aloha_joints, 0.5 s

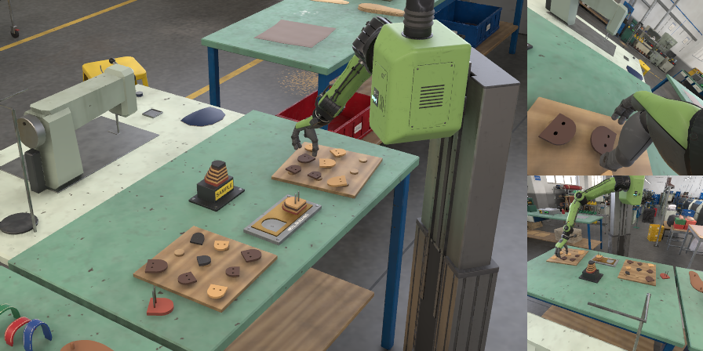R joints -51 60 59 -6 109, 89 -698 58, -3 0 -100, 48 -88 -1, 62, tips 15 8 124, 24 85 125, 6 85 125, -10 40 66. Torso joints 923. Base. Camera 767 1537 1283, -20 -85 -49, -97 24 -1
[-0.887, 1.045, 1.022, -0.110, 1.908, 0.65, 0.015, 0.008, 0.124, 0.024, 0.085, 0.125, 0.006, 0.085, 0.125, -0.010, 0.040, 0.066, 0.923, 0.000, 0.000, 0.000]

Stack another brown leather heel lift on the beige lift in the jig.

[-0.719, 0.934, 0.848, -0.005, 1.740, 0.65, 0.015, 0.008, 0.124, 0.024, 0.086, 0.125, 0.006, 0.085, 0.125, -0.010, 0.040, 0.066, 0.923, 0.000, 0.000, 0.000]
